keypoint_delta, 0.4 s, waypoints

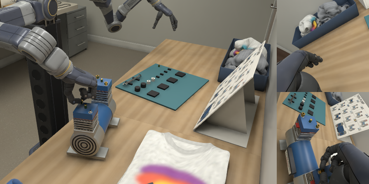R -149 448 723, 0 100 0, 81 0 59, 0, tips 13 36 107, 22 54 109, 6 44 69, -10 42 62, -21 40 56. L 170 451 1583, 0 100 0, -99 0 15, 96, tips 15 12 123, 21 -106 124, 4 -106 125, -13 -107 122, -28 -104 102. Base. Camera 1425, 2 49 87, 100 -5 0

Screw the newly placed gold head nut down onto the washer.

R499501500497499497505499503t505506496i499494496m500500499l500500499 L500500500 B500500500
